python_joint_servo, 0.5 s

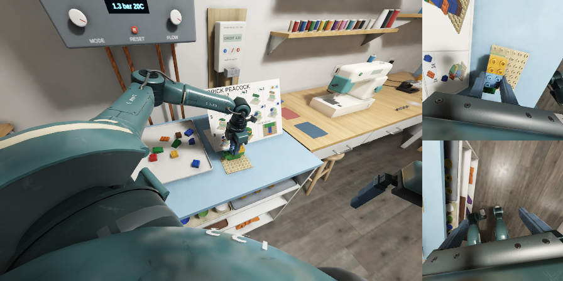R joints 99 41 -86 114 -80 96 -106, 394 -135 1008, 0 0 -100, 0 -100 0, 110. L joints 92 51 -109 92 -90 72 12, 490 287 840, 1 0 -100, -48 -88 0, 31. Torso joints 363. Base. Head 43 42. Camera 90 57 1298, 54 51 -67, 68 -73 0
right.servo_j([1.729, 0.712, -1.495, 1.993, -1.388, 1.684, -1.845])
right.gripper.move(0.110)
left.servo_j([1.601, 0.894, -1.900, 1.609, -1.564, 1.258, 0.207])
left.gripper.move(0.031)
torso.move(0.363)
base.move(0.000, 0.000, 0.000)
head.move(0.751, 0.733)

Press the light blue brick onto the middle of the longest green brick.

left.servo_j([1.599, 0.894, -1.901, 1.609, -1.565, 1.256, 0.208])
left.gripper.move(0.046)
head.move(0.748, 0.733)
